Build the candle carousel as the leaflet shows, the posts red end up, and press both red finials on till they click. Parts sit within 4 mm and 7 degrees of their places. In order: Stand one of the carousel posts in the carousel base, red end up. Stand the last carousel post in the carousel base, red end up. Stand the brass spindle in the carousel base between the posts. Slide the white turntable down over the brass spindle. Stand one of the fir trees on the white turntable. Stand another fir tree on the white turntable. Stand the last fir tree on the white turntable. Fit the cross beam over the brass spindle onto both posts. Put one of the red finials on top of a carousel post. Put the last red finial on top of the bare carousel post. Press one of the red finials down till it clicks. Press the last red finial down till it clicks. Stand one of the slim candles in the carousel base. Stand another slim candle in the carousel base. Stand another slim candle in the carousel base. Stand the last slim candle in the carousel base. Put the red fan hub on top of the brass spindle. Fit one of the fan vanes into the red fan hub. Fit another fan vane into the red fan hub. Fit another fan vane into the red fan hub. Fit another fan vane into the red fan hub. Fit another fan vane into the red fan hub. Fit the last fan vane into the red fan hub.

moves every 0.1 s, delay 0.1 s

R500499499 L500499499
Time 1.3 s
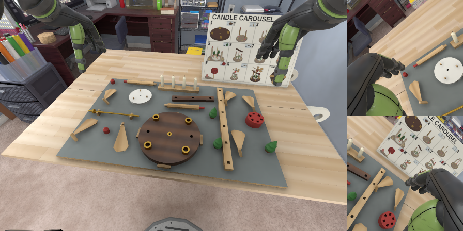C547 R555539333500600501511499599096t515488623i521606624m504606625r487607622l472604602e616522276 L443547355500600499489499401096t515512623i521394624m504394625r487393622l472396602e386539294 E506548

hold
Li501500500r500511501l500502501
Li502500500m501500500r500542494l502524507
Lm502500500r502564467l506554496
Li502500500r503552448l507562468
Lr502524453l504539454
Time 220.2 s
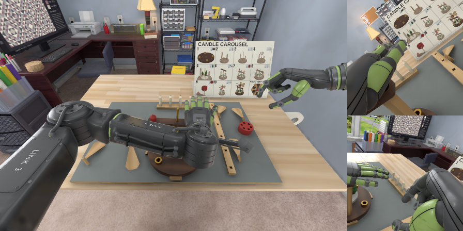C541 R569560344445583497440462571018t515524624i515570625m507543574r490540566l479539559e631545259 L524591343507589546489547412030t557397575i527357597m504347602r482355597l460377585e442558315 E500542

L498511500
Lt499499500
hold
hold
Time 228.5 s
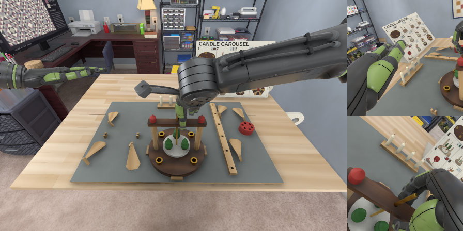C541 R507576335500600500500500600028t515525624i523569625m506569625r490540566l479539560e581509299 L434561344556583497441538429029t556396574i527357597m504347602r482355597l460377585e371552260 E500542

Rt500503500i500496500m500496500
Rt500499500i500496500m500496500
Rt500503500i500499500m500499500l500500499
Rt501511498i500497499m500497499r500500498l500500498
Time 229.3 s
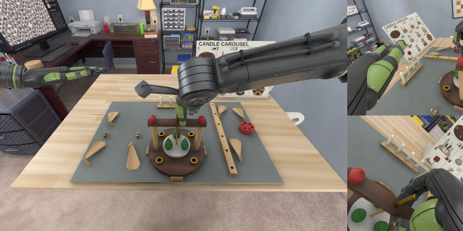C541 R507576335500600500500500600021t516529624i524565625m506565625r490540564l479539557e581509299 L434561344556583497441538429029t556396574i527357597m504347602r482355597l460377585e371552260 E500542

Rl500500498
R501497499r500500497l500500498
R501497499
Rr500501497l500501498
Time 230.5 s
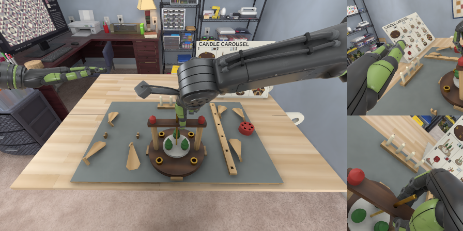C541 R507576335500600500500500600024t515527624i524566626m506566625r490541557l478541552e581508299 L434561344556583497441538429029t556396574i527357597m504347602r482355597l460377585e371552260 E500542

Rt500492500i500508500m500509500r500500503l500500503
Rt500495500i500506500m500506500
Ri500503500l500499502
Rr500500502l500500502
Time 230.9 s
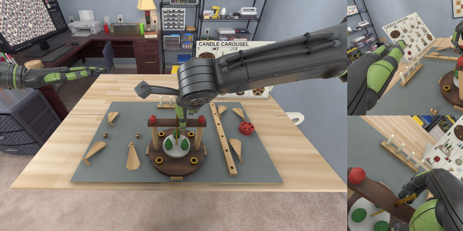C541 R507576335500600500500500600038t515520624i524574626m506574626r490541560l478540555e581508299 L434561344556583497441538429029t556396574i527357597m504347602r482355597l460377585e371552260 E500542

Rr500500502
Rl501500502
Rr500500502
Rr500500502l500500502
Rr500500502l500500502
Rr500500502
R502497499r500500502
R502487500l501499501
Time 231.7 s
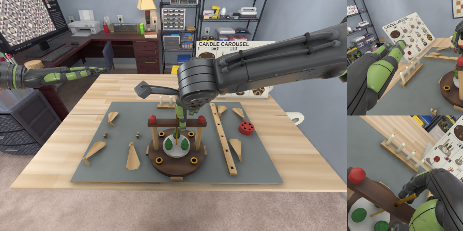C541 R507576335500600500500500600038t515520624i524574626m506574626r490541565l478540559e581508299 L434561344556583497441538429029t556396574i527357597m504347602r482355597l460377585e371552260 E500542

R503477502i500499500m500499500
R512479513500499500500t500505499i499497499m500497499
R522487525500497500500t500505500i500495500m500495500
R530496534500496500500i500495500m500495500
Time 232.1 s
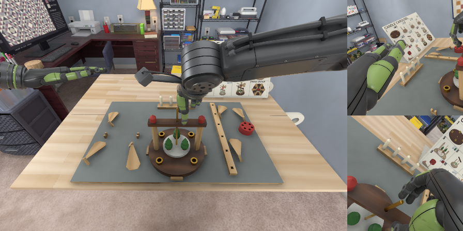C541 R509569338500600500499500600037t515521624i524573625m506573625r490541566l479539560e584507297 L434561344556583497441538429029t556396574i527357597m504347602r482355597l460377585e371552260 E500542

R532501539500495500500t500503500m500496500e519514499
R526506543500495500500t500503500i500497500m500497500e511515503
R518509546501495500500t500503499m500498499e501517509
R510513547501495500500t500502500m500499500e493519514
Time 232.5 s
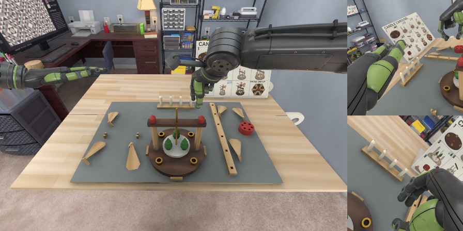C541 R520569355500600499492501600026t515526624i524567625m506567625r490541566l479539560e591513297 L434561344556583497441538429029t556396574i527357597m504347602r482355597l460377585e371552260 E500542

R504516547501495500500t500502500i500498500m500498500e485520518
R499518547501496500500t500500501i500499500m500500501e479521520
R495519546501496500500t500502500i500498500m500498500e473523521
R487521543501495501500t499499500i500501500m500501500e466525522
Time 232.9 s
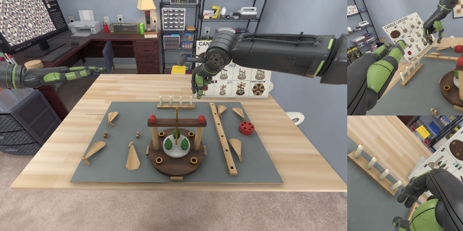C541 R522576377501600499485501599022t516528624i524565625m506565625r490541566l479539560e586522304 L434561343556583497441538429029t556396574i527357597m504347602r482355597l460377585e371552260 E500542

R479523539501495501500i500501500
R476522534501496500500i500501500m500501500
R477520530501496500500
R481515523501497500500
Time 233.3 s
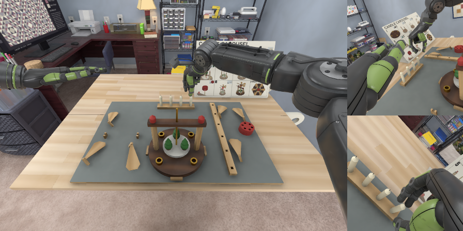C541 R515586395500600499478501597024t515528624i524566625m506566625r490541566l479539560e569533312 L434561343556583497441538429029t556396574i527357597m504347602r482355597l460377585e371552259 E500542

R487510515501498500500
R493504506
R498501501
hold
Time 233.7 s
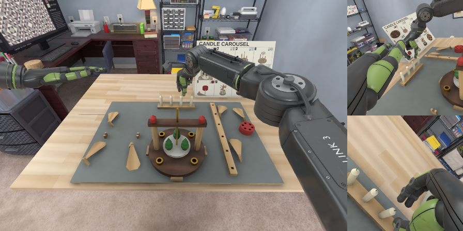C541 R509591403501600499474501597024t515527624i524566625m506566625r490541566l479539560e556541314 L434561343556583497441538429029t556396574i527357597m504347602r482355597l460377585e371552259 E500542

hold
hold
hold
R500498497
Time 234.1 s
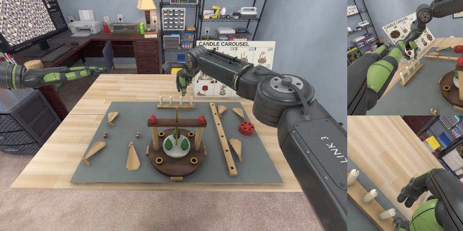C541 R509591403500600500474500597024t515527624i524566625m506566625r490541566l479539560e556541314 L434561343556583497441538429029t556396574i527357597m504347602r482355597l460377585e371552260 E500542

R500498497
hold
hold
R500506497
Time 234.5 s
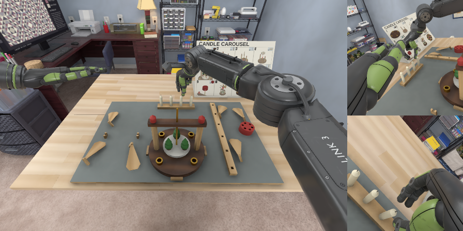C541 R508591403500600500474500597024t515527624i524566625m506566625r490541566l479539560e556541314 L434561343556583497441538429029t556396574i527357597m504347602r482355597l460377585e371552260 E500542

R500514497
R501516498
R501513498
R501512498
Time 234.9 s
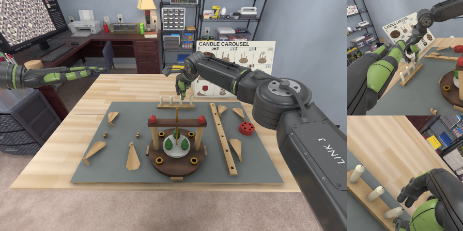C541 R508596403500600500474500597024t515527624i524566625m506566625r490541566l479539560e556543315 L434561343556583497441538429029t556396574i527357597m504347602r482355597l460377585e371552260 E500542

R502510498
R501505498
hold
R501499498
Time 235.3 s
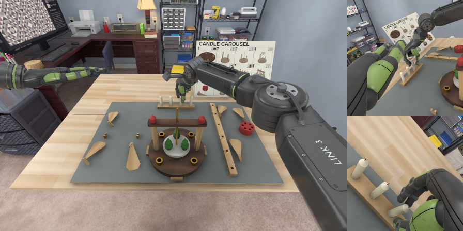C541 R508600402500600500474500597024t515527624i524566625m506566625r490541566l479539560e556546315 L434561343556583497441538429029t556396574i527357597m504347602r482355597l460377585e371552260 E500542

Rt500504500i500495500m500495500
hold
Rt500504500i500495500m500495500
Rt500504500i500495500m500495500
Ri500495500m500495500
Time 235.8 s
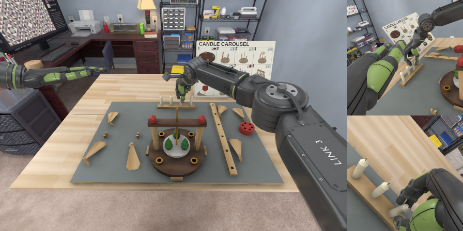C541 R508600402500600500474500597015t515531624i524561625m506561625r490541566l479539560e556546315 L434561343556583497441538429029t556396574i527357597m504347602r482355597l460377585e371552260 E500542

Rt500503500i500495500m500495500
Rt500504500i500494500m500495500
Rt500499500i500494500m500499500
Rt500503499i499498499m500498499
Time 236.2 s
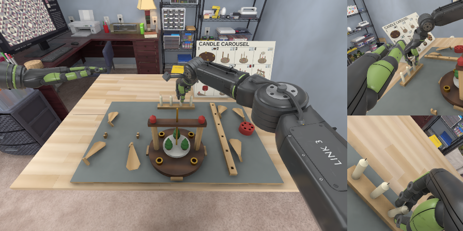C541 R508600402500600500474500597008t515533624i524556626m506557626r490541566l479539560e556546315 L434561343556583497441538429029t556396574i527357597m504347602r482355597l460377585e371552260 E500542

Rt501508497i499498498m500497497r500500498l500500498
Rt502512496i499498498m500496497r500500497
Rt501509498i499498499m500497499l501500497
Ri499496499m500496499r500500497
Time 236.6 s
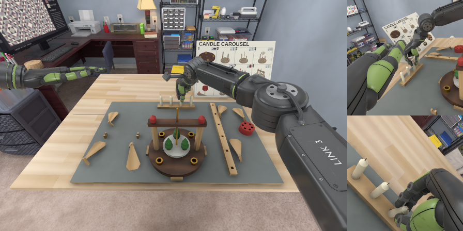C541 R508600402500600500474500597006t515534624i524555625m506556625r490541564l479539558e556546315 L434561343556583497441538429029t556396574i527357597m504347602r482355597l460377585e371552260 E500542

Rr500500497l501501497
Ri499495498m500495498
Rr500500497l500500498
Rl500500498
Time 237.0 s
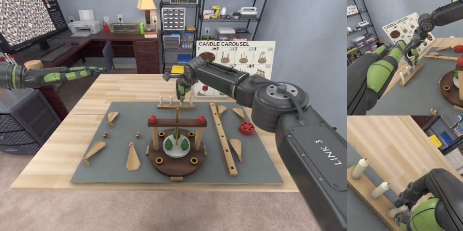C541 R508600402500600500474500597006t515535624i524555626m506556625r490541561l479540555e557546315 L434561343556583497441538429029t556396574i527357597m504347602r482355597l460377585e371552260 E500542

Rr500500497l500500498
Rt500509498l500501498
Rr499501498
R502499498t500509497l500501499
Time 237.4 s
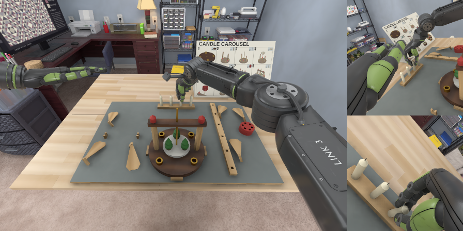C541 R508600402500600500474500597006t515535624i524555625m507556625r491540558l479540552e557546315 L434561343556583497441538429029t556396574i527357597m504347602r482355597l460377585e371552259 E500542

Rm499495498l500501499
Rr500501499
Rt501509497i499495498m500494497l500501499
hold
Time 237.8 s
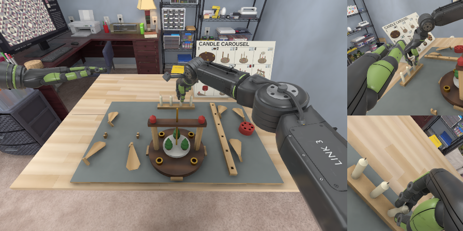C541 R508600402500600500474500597006t515535624i524555625m506556625r490542557l478541551e557546315 L434561343556583497441538429029t556396574i527357597m504347602r482355597l460377585e371552259 E500542

R501493498t501510497r500501499
R501483498
R502478494500497501500e505487499
R503481486500492501500
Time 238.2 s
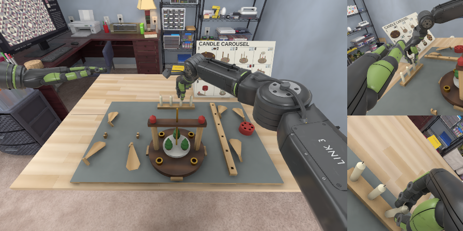C541 R508596402500600500474500597006t515535624i524555625m507556625r490543556l478542551e557544315 L434561343556583497441538429029t556396574i527357597m504347602r482355597l460377585e371552259 E500542

R505487477500488500500
R506492471501484500500
R507494469501483501500
R506495468500482501500
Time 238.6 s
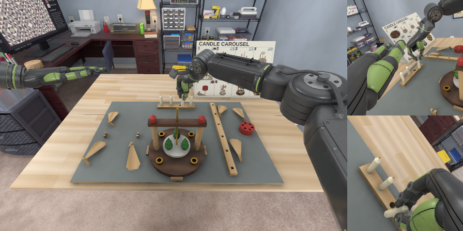C541 R510592392500600501455499589006t515535624i524555625m507556625r490543556l478542551e570539313 L434561343556583497441538429029t556396574i527357597m504347602r482355597l460377585e371552260 E500542

R505495468499482501500e527498492
R505496468499482500500
R505495468500482500500
R506495468500482500500
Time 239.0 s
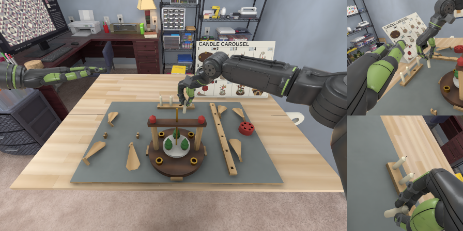C541 R512590379500600501433499574006t515535624i524555625m507556625r490543556l478542551e583538309 L434561343556583497441538429029t556396574i527357597m504347602r482355597l460377585e371552260 E500542

R506495468499482500500
R506496469499482500500
R506496469499482501500
R506496468499482500500e516503491
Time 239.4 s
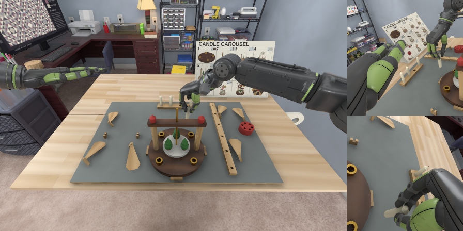C541 R514588365500600501415499553006t515535624i524555625m507556625r490543556l478542551e593540305 L434561343556583497441538429029t556396574i527357597m504347602r482355597l460377585e371552260 E500542

R506495469499483500500e513501492
R505495472499485500500
R504499478499488500500
R503506486499492500500
